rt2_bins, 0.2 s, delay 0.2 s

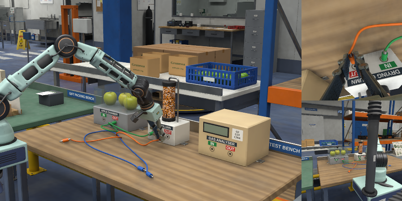R 658 -311 54, 47 0 -88, 1 100 1, 14. Base. Camera -739 -1525 651, 72 66 -22, 67 -74 0

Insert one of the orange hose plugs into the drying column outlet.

0 132 128 128 128 128 128 254 128 128 128
